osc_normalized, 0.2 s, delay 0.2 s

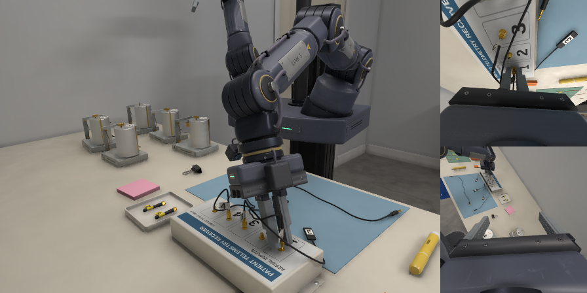R 389 -206 470, 68 43 -59, 71 -58 40, 110. L 719 346 58, 17 35 -92, -90 44 0, 11. Camera 1085 552 346, -72 -62 -32, -65 76 -4

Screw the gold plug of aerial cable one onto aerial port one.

[-0.002, -0.002, 0.000, 0.000, 0.000, 0.000, -1.00, 0.000, 0.003, -0.004, -0.010, 0.009, -0.397, 0.87]
